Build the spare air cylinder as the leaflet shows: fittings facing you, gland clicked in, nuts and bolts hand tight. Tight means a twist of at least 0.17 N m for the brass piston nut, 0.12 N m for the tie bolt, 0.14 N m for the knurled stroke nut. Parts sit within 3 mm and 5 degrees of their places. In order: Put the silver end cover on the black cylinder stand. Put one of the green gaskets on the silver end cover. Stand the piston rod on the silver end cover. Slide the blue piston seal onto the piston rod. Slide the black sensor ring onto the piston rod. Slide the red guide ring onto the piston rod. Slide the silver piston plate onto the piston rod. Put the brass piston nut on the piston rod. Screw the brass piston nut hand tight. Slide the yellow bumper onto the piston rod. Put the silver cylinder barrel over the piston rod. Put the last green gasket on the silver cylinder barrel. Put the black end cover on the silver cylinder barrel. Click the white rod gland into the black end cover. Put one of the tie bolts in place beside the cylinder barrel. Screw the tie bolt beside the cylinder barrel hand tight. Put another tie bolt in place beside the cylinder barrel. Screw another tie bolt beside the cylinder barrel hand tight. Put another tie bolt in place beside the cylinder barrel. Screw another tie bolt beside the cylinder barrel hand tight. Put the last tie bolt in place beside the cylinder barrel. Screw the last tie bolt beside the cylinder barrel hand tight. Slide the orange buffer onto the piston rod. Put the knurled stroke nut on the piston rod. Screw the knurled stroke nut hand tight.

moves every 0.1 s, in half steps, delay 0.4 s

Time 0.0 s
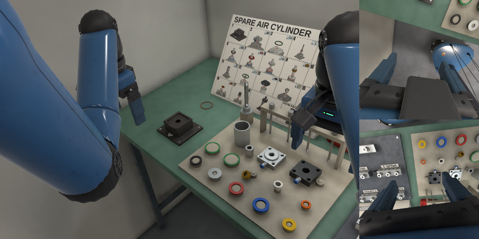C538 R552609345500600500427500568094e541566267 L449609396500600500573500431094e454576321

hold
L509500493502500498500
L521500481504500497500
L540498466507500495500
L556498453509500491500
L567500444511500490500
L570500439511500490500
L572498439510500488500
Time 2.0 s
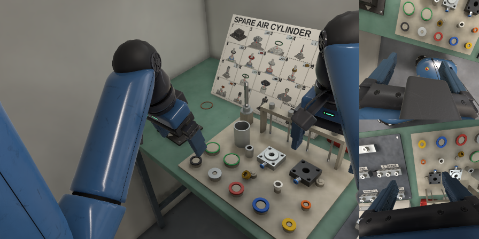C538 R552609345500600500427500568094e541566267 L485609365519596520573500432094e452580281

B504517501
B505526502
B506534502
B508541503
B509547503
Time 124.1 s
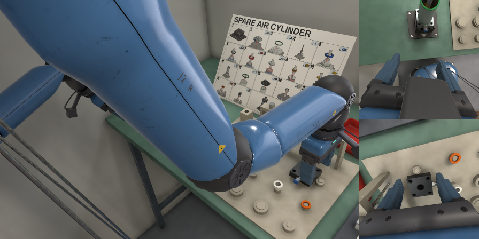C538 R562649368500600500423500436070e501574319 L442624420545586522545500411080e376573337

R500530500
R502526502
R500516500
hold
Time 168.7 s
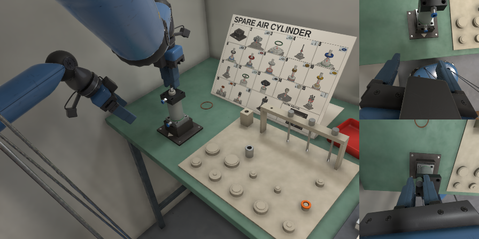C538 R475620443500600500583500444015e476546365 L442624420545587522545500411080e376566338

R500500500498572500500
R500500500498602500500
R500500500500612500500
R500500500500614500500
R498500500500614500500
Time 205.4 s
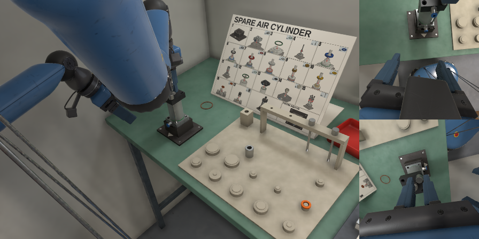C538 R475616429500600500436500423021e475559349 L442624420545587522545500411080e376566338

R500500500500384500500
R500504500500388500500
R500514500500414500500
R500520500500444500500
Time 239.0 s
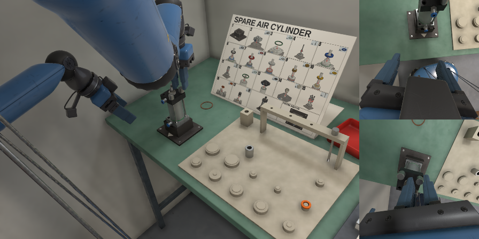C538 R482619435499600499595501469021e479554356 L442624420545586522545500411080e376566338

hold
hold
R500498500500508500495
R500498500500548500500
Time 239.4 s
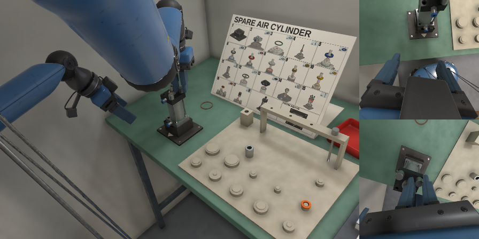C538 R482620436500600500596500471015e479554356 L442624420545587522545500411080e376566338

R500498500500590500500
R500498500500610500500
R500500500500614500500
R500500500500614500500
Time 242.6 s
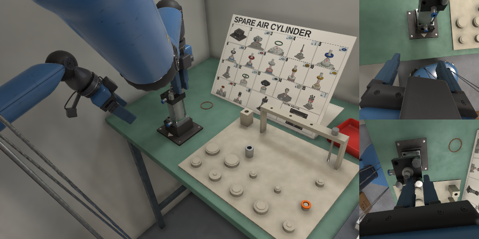C538 R483620436500600500569500572021e479554356 L442624420545587522545500411080e376566338

R500492500500400500500
R500498500500388500500
R500498500500384500500
R498500500500384500500
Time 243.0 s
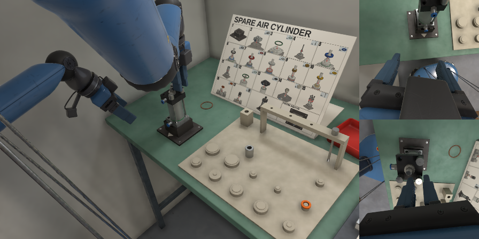C538 R483617436500600500542500591021e479554356 L442624420545587522545500411080e376566338

R498500500500384500500
R500500498500384500500
R500500498500386500500
R500500500500384500500
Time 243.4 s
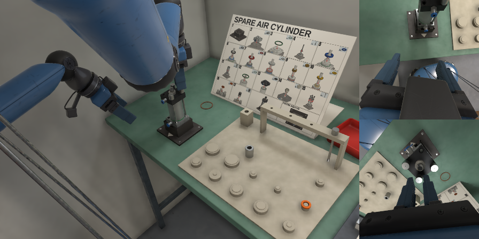C538 R483616436500600500459500591021e479554356 L442624420545587522545500411080e376566338

R500500500500384500500
R500498500500384500500
R500500500500384500500
R500500500500386500500
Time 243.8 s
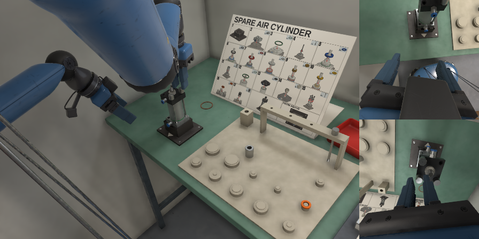C538 R482616436500600500403500526021e478554356 L442624420545586522545500411080e376566338

R500498500500384500500
R500500498500384500500
R500500500500384500500
R500500500500384500500
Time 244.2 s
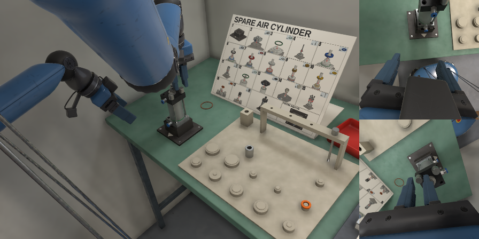C538 R482616436500600500418500442021e479554356 L442624420545587522545500411080e376566338

R500498500500384500500
R500498500500384500500
R500500500502384500500
R500502500502386500500
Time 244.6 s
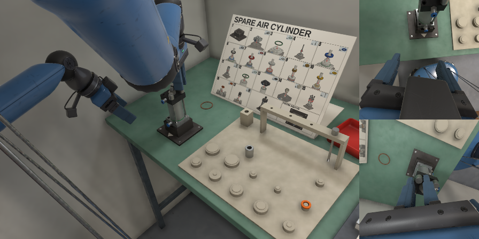C538 R482616436499600500492500400021e479554356 L442624420545587522545500411080e376566338

R500504498500390500500
R500512500500414500500
R500522498500442500500
R499522494498470500500
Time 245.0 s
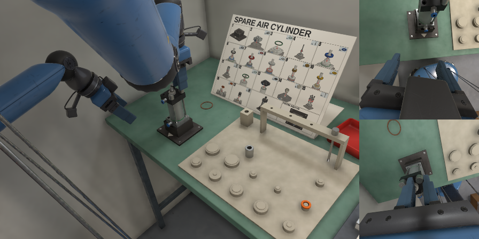C538 R482617436500600500572500430021e479554356 L442624420545587522545500411080e376566338

hold
hold
hold
hold
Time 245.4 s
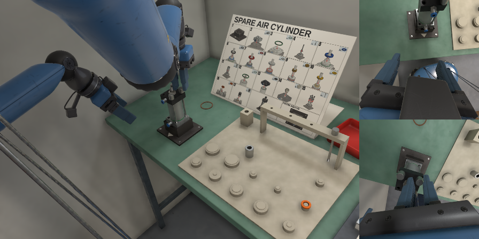C538 R482620435500600500596500471021e479554356 L442624420545586522545500411080e376566338

hold
R500500498
hold
hold
R500498500
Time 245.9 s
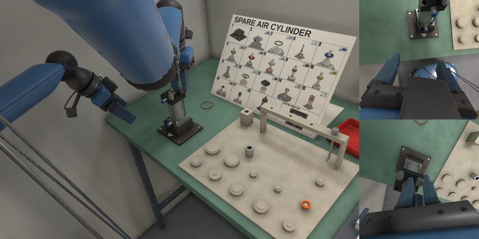C538 R483619436500600500596500471021e479554356 L442624420545586522545500411080e376566338

hold
hold
R500500498500500500490
hold
R500500500
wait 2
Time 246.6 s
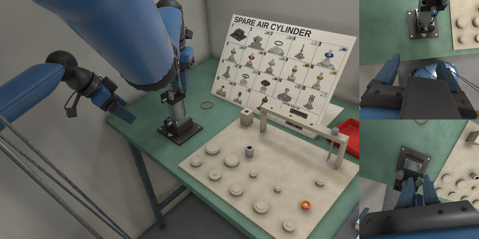C538 R483619435500600500596500471021e479554356 L442624420545587522545500411080e376566338

R500500500500500500495
R500500500500526500500
R500500500500572500500
R500500500500602500500
R502500500500612500500
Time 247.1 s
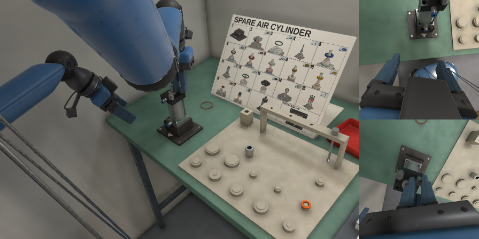C538 R482619435500600500596500471015e479554356 L442624420545586522545500411080e376566338

R502500500500614500500
R502500500500614500500
R502500500500614500500
R502500500498614500500
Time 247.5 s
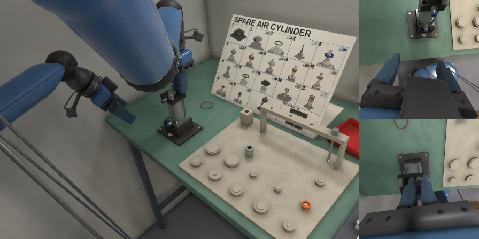C538 R482619435499600500557500418015e479554356 L442624420545586522545500411080e376566338

R502500500498614500500
R502500498498614498500
R502500498500614498500
R500500498500614500500
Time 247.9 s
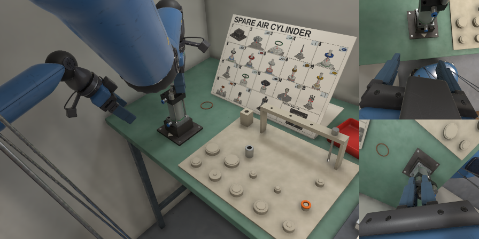C538 R482619436499600501474500403015e479554356 L442624420545586522545500411080e376566338

R500500498500614500500
R500500498500614500500
R500500498500614500500
R500500498500614500500
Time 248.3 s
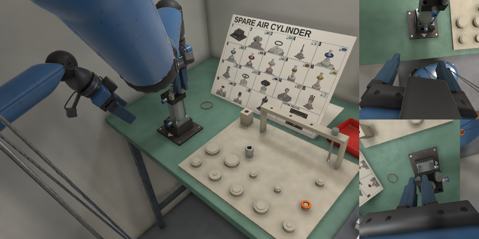C538 R483620436500600501410500457015e479554355 L442624420545587522545500411080e376566338

R500500498500614500500
R500500498500614500500
R500500498500614500500
R500500498500614500500
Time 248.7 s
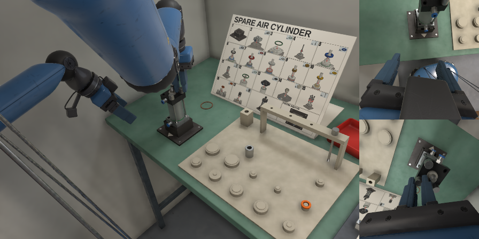C538 R483620436500600501409500541015e479554356 L442624420545587522545500411080e376566338

R500500498500612500500
R500500498500614500500
R500500498500614500500
R498500500500614500500
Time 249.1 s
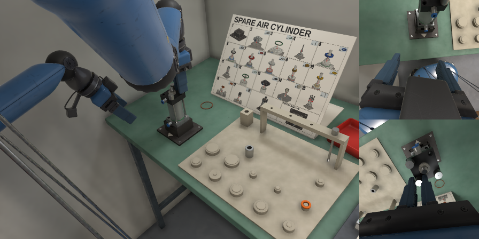C538 R483620436501600500472500596015e479554356 L442624420545587522545500411080e376566338

R498500500500588500515
R498500500500542500506
hold
hold
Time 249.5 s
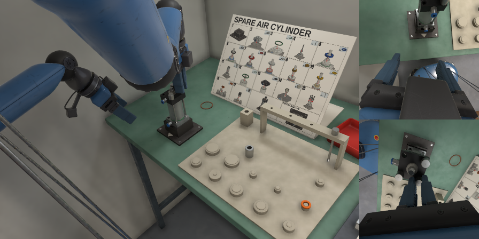C538 R483620435500600499555500584015e479554356 L442624420545587522545500411080e376566338

R500492500502490500500
R502482500502472500500
R502480500500442500500
R500488498498410500500
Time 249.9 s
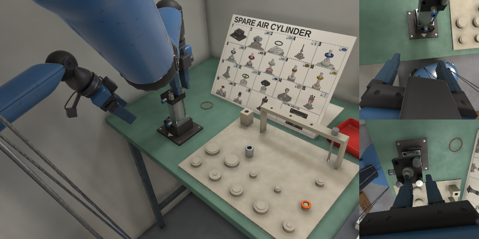C538 R482620435500600499569501572021e479554356 L442624420545587522545500411080e376566338

R500494500500390500500
R500498500500386500500
R500500500500384500500
R500500500500384500500
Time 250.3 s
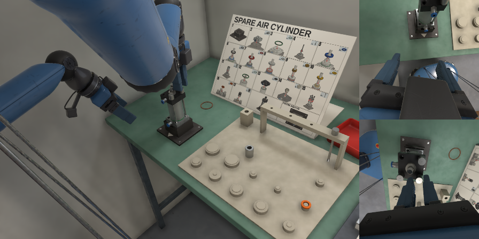C538 R483617435500600500533500594021e479554356 L442624420545587522545500411080e376566338

R500500500500384500500
R500500500500384500500
R500500500500384500500
R500498500500384500500
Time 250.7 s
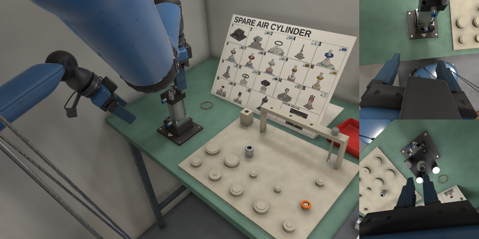C538 R483616435500600500449500586021e479554355 L442624420545587522545500411080e376566338

R500498500500384500500
R500500500500384500500
R500500498500384500500
R500500498500384500500
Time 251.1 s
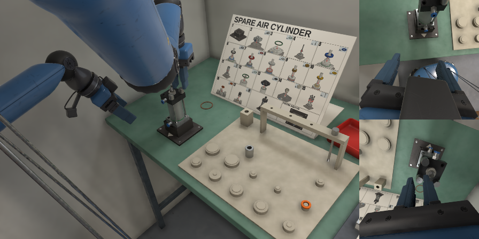C538 R483616436500600500401500516021e479554355 L442624420545587522545500411080e376566338

R500500500500384500500
R500500500500384500500
R500498500500386500500
R498500500500384500500
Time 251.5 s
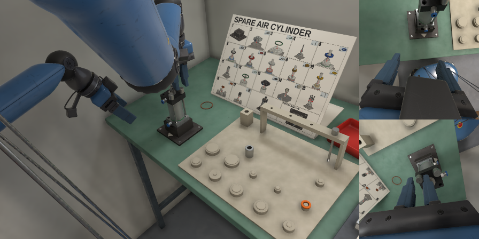C538 R483616435500600500425500434021e479554355 L442624420545587522545500411080e376566338

R498500500500384500500
R500498500502384500500
R500498500502384500500
R500502498500384500500
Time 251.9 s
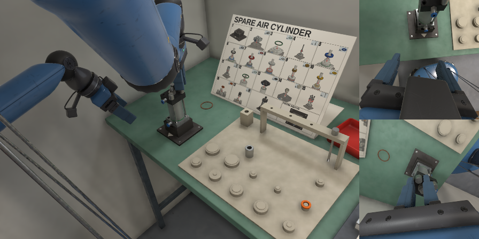C538 R483616435499600500503500400021e479554356 L442624420545587522545500411080e376566338

R500508498500400500500
R500518500500428500500
R500522498500458500479
R500510500500484500500
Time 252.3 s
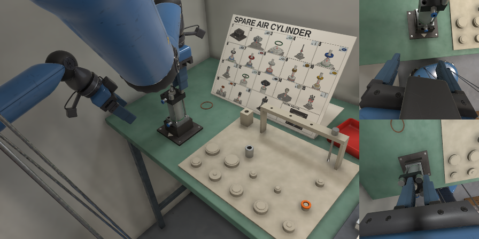C538 R482616435500600500579500439021e479554356 L442624420545586522545500411080e376566338

hold
R500498500500500500500
hold
hold
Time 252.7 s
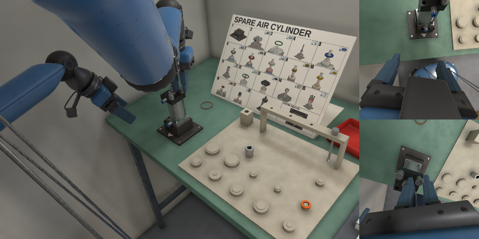C538 R482620435500600500596500471017e479554356 L442624420545587522545500411080e376566338

R500498500500528500500
R500498500500574500500
R500498500500606500500
R502498500500616500500
R502498500500618500500
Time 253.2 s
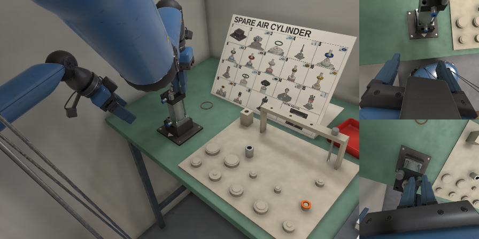C538 R482620435500600500593500463014e479554356 L442624420545587522545500411080e376566338

R502498500500618500500
R502498500500618500500
R502498500500618500500
R502500500500618498500
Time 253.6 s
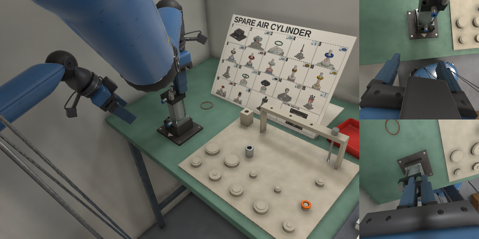C538 R482620435499600500535500406014e479554356 L442624420545586522545500411080e376566338

R500500498498618498500
R500500498500618500500
R500500498500616500500
R502500498500618500500
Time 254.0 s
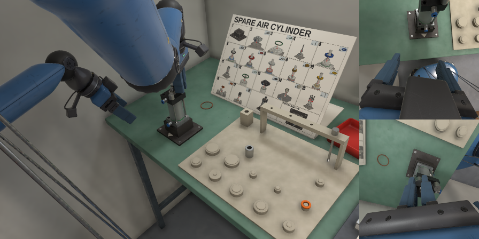C538 R482620436500600501448500414014e479554356 L442624420545586522545500411080e376566338

R500500498500618500500
R500500498500618500500
R500500498498618500500
R500500498498618500500
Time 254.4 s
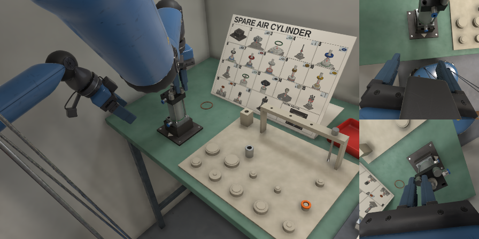C538 R483620436500600501401500486014e479554356 L442624420545587522545500411080e376566338

R500500498500618500500
R500500496500618500500
R500500498500616500500
R500500498500618500500
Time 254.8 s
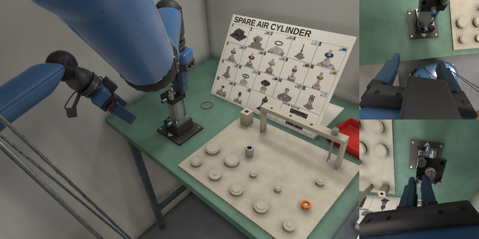C538 R483620436500600500427500568014e479554356 L442624420545587522545500411080e376566338

R500500498500618500500
R498500498500618500500
R498500498500618500500
R500500500500592500500
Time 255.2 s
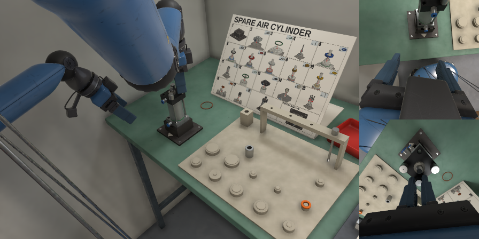C538 R483620436500600500508500600014e479554356 L442624420545587522545500411080e376566338

R500500500500546500500
hold
hold
hold
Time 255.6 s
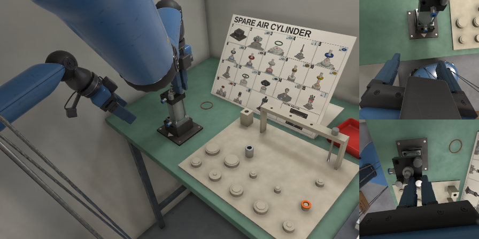C538 R482620435500600500577500563015e479554356 L442624420545586522545500411080e376566338

hold
hold
R500500502
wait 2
R500500502500524500500
R500500502500544500500
R502500502500532500500
R502500500500512500500
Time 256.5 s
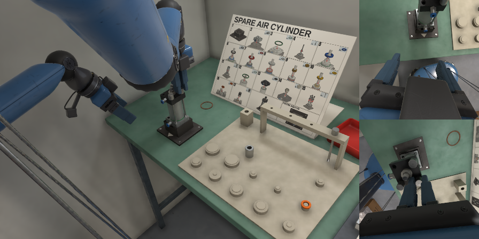C538 R482620435500600500581500559014e479554356 L442624420545586522545500411080e376566338

hold
hold
R500500500500502500514
R500500500500502500505
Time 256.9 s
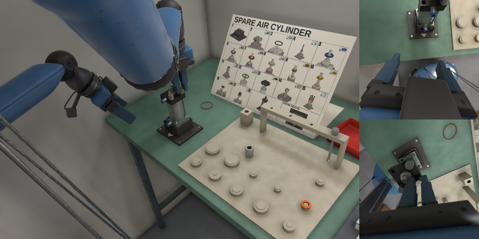C538 R482620436500600499591500542015e479554356 L442624420545586522545500411080e376566338

hold
hold
hold
hold
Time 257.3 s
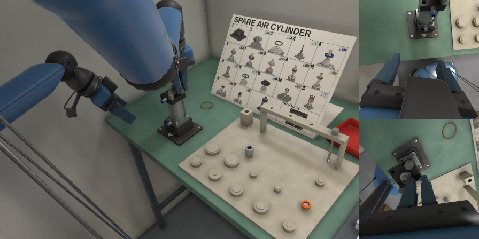C538 R482620435500600499591500541015e479554356 L442624420545586522545500411080e376566338

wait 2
R502488500
R500466500
R521464488500492500510
R557480468500480500500
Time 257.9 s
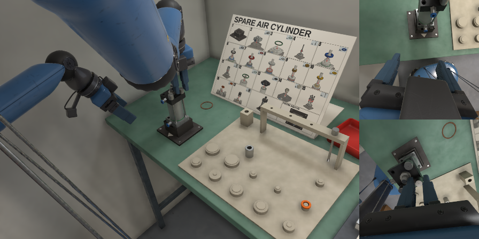C538 R482620435500600499591500541020e479554356 L442624420545586522545500411080e376566338

R588500451500470500500
R603510444500460500500
R609516439500456500500
R607518441500454500500
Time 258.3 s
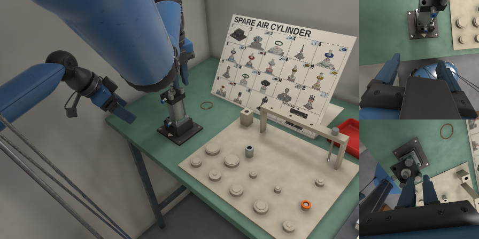C538 R486614434500600500589500545020e481556353 L442624420545586522545499411080e376566338

R605518442500454498500
R605516442500454498500
R605516442498454500500
R605516444498454500500
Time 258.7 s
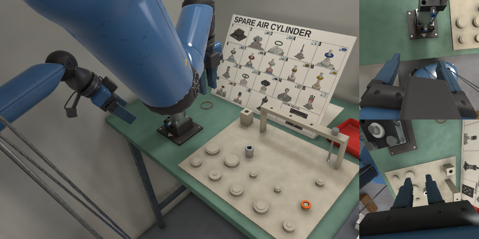C538 R508616421500600500572500569030e489562343 L442624420545586522545500411080e376566338

R607516441500454498500
R607516441500452498500
R607516441500452500500
R607516441500454500500
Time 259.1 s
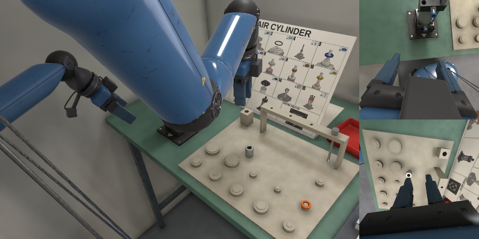C538 R531620408500600500544500590030e496563337 L442624420545586522545499411080e376566338

R603512444500458498500
R595508447500466498500
R580504456500474498500
R557502468500482498500
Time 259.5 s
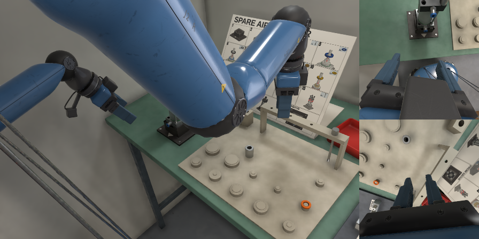C538 R555624395499600500510500600030e505562333 L442624420545586522545500411080e376566338

R532498483
R514498495
hold
R498498500500500500500
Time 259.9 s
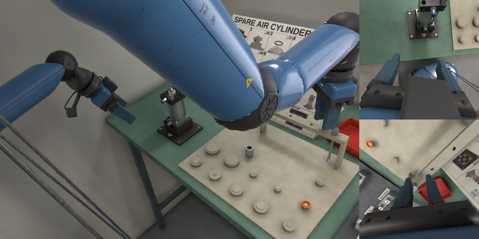C538 R574626384500600500486500599030e514558332 L442624420545587522545500411080e376566338

hold
hold
R500512498
R498522498500498500500
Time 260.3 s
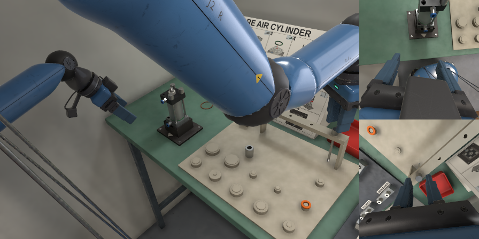C538 R577626383500600500484500599030e515558332 L442624420545586522545500411080e376566338

R498524500
R500520500500500500480
R500512500
hold
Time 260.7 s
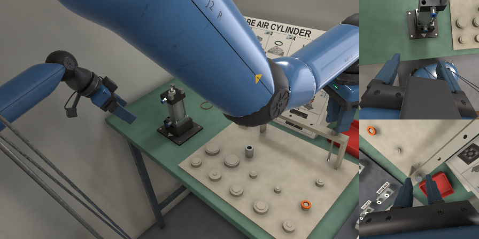C538 R577627382500600500484500599030e515558332 L442624420545587522545500411080e376566338

hold
hold
hold
R500496498
